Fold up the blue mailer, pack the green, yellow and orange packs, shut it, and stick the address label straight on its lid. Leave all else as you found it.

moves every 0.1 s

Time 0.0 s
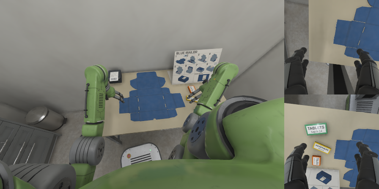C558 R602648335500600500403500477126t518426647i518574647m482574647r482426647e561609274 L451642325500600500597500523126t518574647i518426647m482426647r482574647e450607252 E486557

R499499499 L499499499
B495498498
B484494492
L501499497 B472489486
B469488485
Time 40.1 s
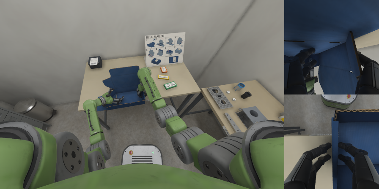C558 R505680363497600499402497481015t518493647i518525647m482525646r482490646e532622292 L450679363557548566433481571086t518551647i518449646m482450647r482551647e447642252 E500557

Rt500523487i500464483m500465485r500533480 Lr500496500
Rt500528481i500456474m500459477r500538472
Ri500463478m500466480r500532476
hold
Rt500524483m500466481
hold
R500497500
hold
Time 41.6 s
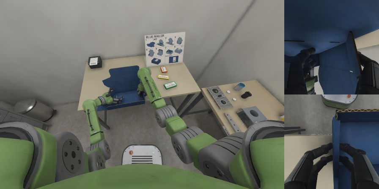C558 R505681363499600500402499481003t518498644i518517645m482517644r482498643e532622291 L450679362557549566433482572086t518551647i518449647m482450647r482551646e447642252 E500557

R500508499500500499500t500515491i500477489m500479491r500520488
R500511499500500498500t500514492i500478491m500481492r500519489
R501515499i500479491r500518489 Li500499500r500496500
R501518499499500497500i500478490 Lt500497501
R501521499499500497500t500513493i500479491r500518490 Lr500495500
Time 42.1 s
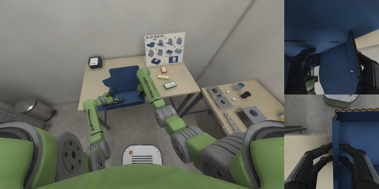C558 R505681365501600501402502481003t519498644i518517644m482517643r482498642e531622293 L450680364557548566433481572086t519552647i518450647m482450647r482553646e447642254 E500557

R500523499m500482493r500517491 Li500498500
R501524499 Lt500496500r500494500
Li500498500
R501517497 Li500498500r500494501
Lr500494501
Lt500496500i500497501
R501517497t499515492i500477491m500480493r500519490
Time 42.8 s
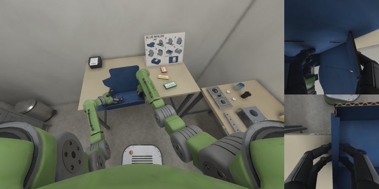C558 R505683365502600502402503481003t519498644i518517644m482517643r482497642e531623293 L450680364557548567432481571086t519551647i518450646m482450647r482552646e447642253 E500557

R501519497t499516491i500475490m500478491r500521488 Lr500493501
R501520497t500516490i500475489r500522487 Lt499496500
R501522497m500477490 Li500497500
R501524497 Lr500493500
R501525497498501498500
R502526497
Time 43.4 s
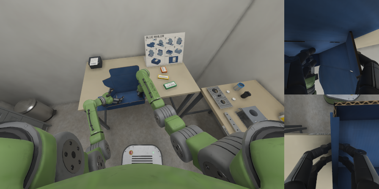C558 R505684366502600503402503481003t519497644i518516643m482516642r482497642e531623294 L450680364557548567432481571086t518551647i518450647m482450647r482551647e447643254 E500557

hold
Li500497500r500493500
hold
hold
R501514496497500501500t500509496i500487496m500488497r500512495
R500508496497500502500t500499500i500499500m500499500r500501500
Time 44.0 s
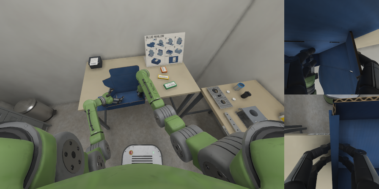C558 R505685366502600502402502481003t519497644i518516643m482516643r482497642e531623293 L450679364557548567432481571086t518551647i518449646m482450647r482550646e447643253 E500557

R499503498i500501500m500501500r500499500
R497499498t500499500i500501500m500501500 Lt500497500r500495501
R496496499499500500500t500499499i500502500m500502500r500500499 Lt501498500r500496501
R497495499t500499499i500502500m500502500r500500499 Lr500497501
R497492500502499501500t500490500i500508502m500508502r500491501 Li500500501r500498500
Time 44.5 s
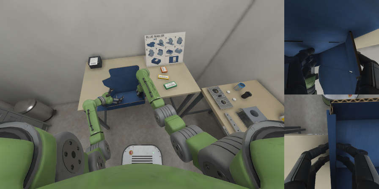C558 R504684364501600500402500481011t519492645i518519644m482519643r482492644e531622292 L450679363557549566432481571086t518550647i518447646m482450647r482549647e447642252 E500557

R498490499504498501500t499487501i500510503m500511503r500488502 Lt500499500
R499488499508497502500t499486501i500511502m500512503r500486502
R501487499513496502500t500494501i500508501r500492502
R501486498518494502500t500500501m500501501r500497501 Lt500499500i500501502r500498501
R500486498522493503500m500497500r500501501
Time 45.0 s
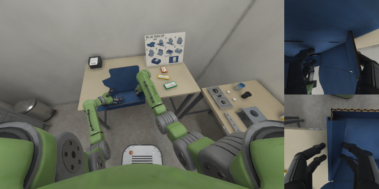C558 R503678365497599515403501476041t519477646i518534647m482532647r482478646e534628283 L450679363557548566433481571086t519550647i518448646m482450647r482549647e447642252 E500557

R500487497525492503500m500495500 Lt500499500r500498501
R501488497528492502500i500497501m500495500r500501500 Lr500498500
R501490497528492500500i500496501m500495500 L502509498t500499500i500501501
R501492497528492500500i500495500m500495500
R500495498526493499500i500494499m500495500
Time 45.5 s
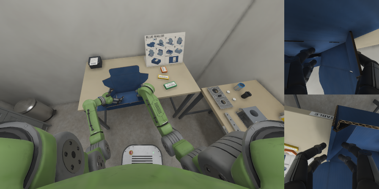C558 R502670365489579560407514465039t518479647i518534648m482525647r482479647e542639260 L450679363557549566433482572086t519551646i518449647m482450647r482551647e447642252 E500557

R501498498523494499500i500494499m500496500 Lt499499500
R500499499514496499500i500494499
R501501499
Ri500495499
hold
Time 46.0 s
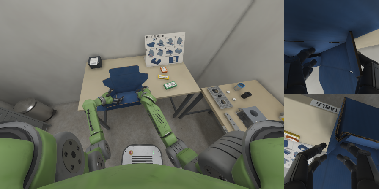C558 R502668364486565575410522463035t518479647i518530647m482521647r482479647e546642251 L450679363557549566433482572086t518551646i518449647m482450647r482551647e447642252 E500557

R501502501
Ri500496499 Lt500499500i500501500
Lr500498499
Ri500496499
Lt501499501
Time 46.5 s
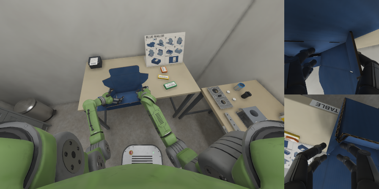C558 R502668364486565575410522464034t518479647i518529647m482521647r482479647e546642251 L450679363557549566433482572087t518551646i518449646m482450647r482551646e447642252 E500557

R501501500501500500500t500503500i500498500m500497500r500503500 Lr500498500
Rt500505500i500499500m500495500r500505500
R500503501500499500500t500505500i500500501m500495500r500505500 Lr500498501
Rt500505500i500499500m500495500r500505500
Rt500505500i500499500m500495500r500505500 Lt500498500
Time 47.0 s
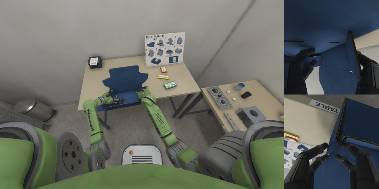C558 R502669365485564575410522463029t518485647i518530647m482516647r482484647e546642251 L450679363557549566433481572087t519551647i518449646m482450647r482551646e447642252 E500557

Rt500505500i500499500m500494500r500505500 Li500502501
Rt500501500m500494500r500505500 Lt500498499
Rm500494500r500505500 Li500502502
Rm500494500r500505500
Rm500494500r500500499 Lt499498500
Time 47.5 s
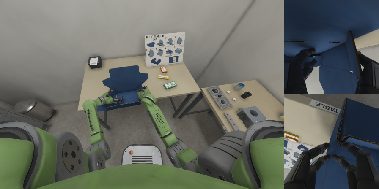C558 R502669365485564575410522463027t518487647i518530647m482508647r482489647e546642251 L450679363557549566433481572086t519551646i518449647m482450647r482552646e447642252 E500557

Rt500508497i500489498m500492496r500509496
Ri500489497r500510495
Rt500508497i500489497m500494496r500511496 Lr500497500
Rt500507497i500490497m500494496r500511495
Rt500508497i500489497m500492496r500512495
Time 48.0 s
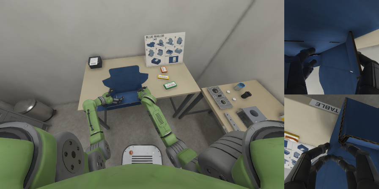C558 R502669365485564575410522463020t518490646i518526646m482503645r482491646e546642251 L450679363557549566433482572086t518551646i518449647m482450647r482551646e447642252 E500557

Ri500488497m500491496r500513495
Rt500509496i500487497m500490495r500514494 Lr500497501
Rt500510495i500486496m500489494r500515493 Lt500498501
Ri500486496m500488494r500517492
Rt500511495i500485495m500487493r500518491 Li500502501
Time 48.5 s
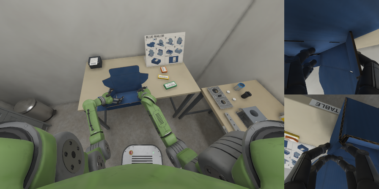C558 R502669365485564575410522463017t519491646i518524646m482503644r482492646e546642251 L450679363557549566433482572086t518551647i518449647m482450647r482551647e447642252 E500557

Rt500512495i500483495m500486493r500519491
Rt500513494i500482494m500484491r500520490 Lt501498500r500497500
Rt500513493i500481494m500483491r500521489
Rt500514493i500480493m500482490r500522488
Rt500515492i500479492m500481489r500523487
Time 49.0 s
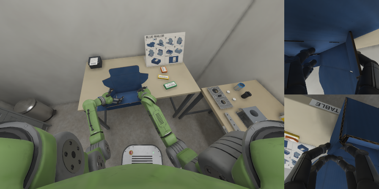C558 R502669365485564575410522463015t519492646i518523646m482502644r482492646e546642251 L450679363557549566433482572086t519551647i518449647m482450647r482551647e447642252 E500557

Rt500516492i500478492m500480488r500525486
Rt500517491i500476491m500478487r500527485 Lr500497500
Rt500518490i500475490m500477486r500528484 Lt499498499i500502500
hold
Rt499519489i500473489m500476484r500530482
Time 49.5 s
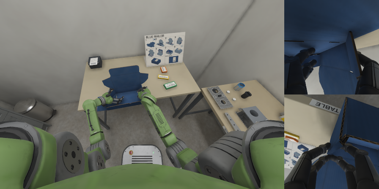C558 R502669365485564575410522463014t519492645i518523645m482502644r482492646e546642251 L450679363557549566433482572086t519551646i518449646m482450647r482551647e447642252 E500557

Rt499520488i500472488m500475483r500531481 Lt500498500r500497500
Rt500521488i500471487m500474482r500532480
Ri500470487m500473482r500533480 Li500503501
Rt500522487i500469486m500472481r500534479
Rt499523487i500468485m500471480r500535478 Lt500498501i500503502
Rt499509497i500492502m500501499r500503499
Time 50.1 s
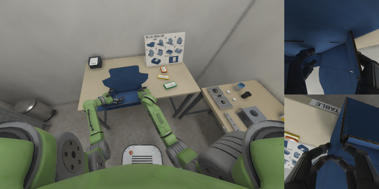C558 R502669365485564575410522463013t519493645i518522646m482502644r482492646e546642250 L450679363557549566433482572086t518551646i518449646m482450647r482551646e447642252 E500557

Rt499510496i500488499
hold
hold
Ri500489498
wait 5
R500503501
R499506501
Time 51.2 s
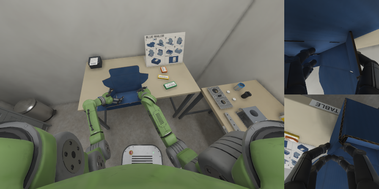C558 R502669365485564575410522463014t518491647i518522648m482505644r482492646e546642251 L450679363557549566433482572086t518551647i518449647m482450647r482551646e447642252 E500557

R499508500
R500510500
R500512501r500505498 Lt500497500r500497501
R500513501i500490499r500507496
R500514501t500511496r500510495
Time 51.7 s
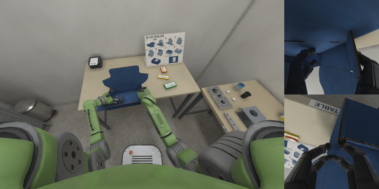C558 R502669365485563576410522463014t518491647i518521648m482506644r482494645e546642251 L450680363557549566433481572086t519552647i518450647m482450647r482552647e447642253 E500557

Rr500511494 Li500501500
Ri500489499r500512494
Rr500510496 Lr500496500
hold
Lr500496500
R501511500500500499500 Lt500497499i500501501r500496500
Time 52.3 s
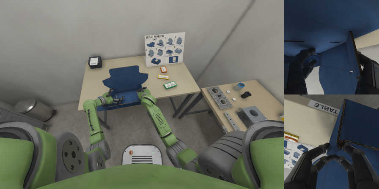C558 R502670365485563576410522463015t518490647i518521649m482509645r482497644e546643251 L450680363557548566433481571086t519551647i518449646m482450647r482551647e447642253 E500557

R501511500503501501500
R502510499506502504500 Lr500496500
R502510499505504507500r500498501
R502509501502506508500 Li500501501
R502509502496505505500t500512496i500490499 Lt499497501
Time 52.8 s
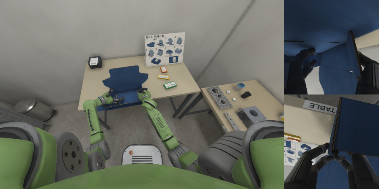C558 R502670365484556581406515470015t518489648i518520649m482509645r482498643e548643247 L450679363557548566433481572086t519551646i518449646m482450647r482551646e447642253 E500557

R501509503490503501500r500496502
R501510503487501499500t500511496r500493503
R501511504487500498500r500491504
R501512504488500498500 Lt500496500
R500513504490501498500 Li500500501
